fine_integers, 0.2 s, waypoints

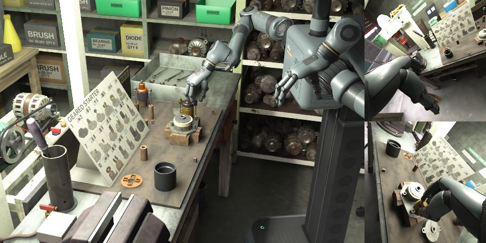R 476 -149 962, 3 1 -100, 93 37 3, 19, tips 17 29 123, 25 64 124, 6 65 124, -13 40 66. L 248 422 1249, 0 1 -100, -100 0 0, 96, tips 17 13 122, 29 -106 123, 6 -107 125, -18 -107 121. Base. Camera 676 1584 1848, -7 -87 -49, -100 8 -1
47570,-14935,96221,17500,25832,340,1930,1698,2868,12326,2510,6443,12435,560,6454,12448,-1308,3995,6636,24804,42206,124905,-22202,22198,111,9600,1692,1267,12195,2906,-10600,12348,560,-10692,12459,-1799,-10700,12100,0,0,0

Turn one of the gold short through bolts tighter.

47809,-15152,96312,8263,30193,602,2013,1711,2870,12323,2519,6435,12436,560,6448,12451,-1331,4009,6568,24860,42241,124886,-22220,22218,9,9600,1692,1266,12196,2906,-10599,12349,560,-10691,12459,-1799,-10700,12100,-1,0,3
